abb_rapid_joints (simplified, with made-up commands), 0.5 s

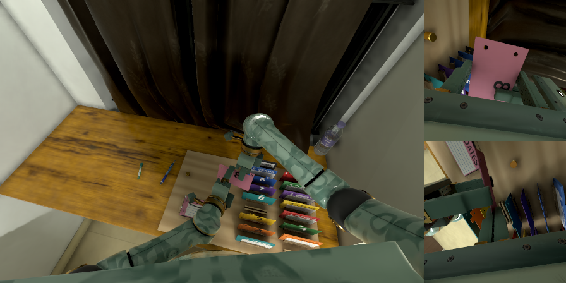R joints 29 16 -38 81 91 -128 20, 388 -136 932, -26 15 -95, 83 -47 -31, 1. L joints 12 5 -67 73 -62 -37 13, 397 -95 914, 82 -48 -30, 26 -15 95, 75. Torso joints 512. Base. Camera 96 -6 1541, 60 -5 -80, -9 -100 0
T_ROB_R: MoveAbsJ [29.3,16.3,-38.1,80.7,90.7,-127.8,20.3], v10, fine, tool0;
T_ROB_R: g_MoveTo 0.8;
T_ROB_L: MoveAbsJ [12.3,4.8,-67.4,73.1,-61.8,-36.7,13.3], v10, fine, tool0;
T_ROB_L: g_MoveTo 75.4;
Set_torso [511.5];
Set_base [0.0,0.0,0.0];

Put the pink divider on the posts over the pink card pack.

T_ROB_R: g_MoveTo 24.5;
T_ROB_L: MoveAbsJ [12.3,4.8,-67.4,73.2,-61.8,-36.7,13.3], v10, fine, tool0;
T_ROB_L: g_MoveTo 72.4;
